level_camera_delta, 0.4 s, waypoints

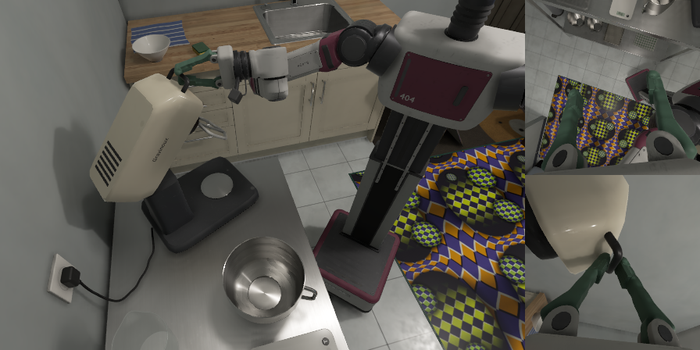R -192 399 618, -99 6 -12, -5 -100 -4, 10. L 577 290 344, -34 90 -29, -71 -5 70, 100. Camera 878, -2 78 63, 100 2 0

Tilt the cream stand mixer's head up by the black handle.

R483485487503500497515 L501500501
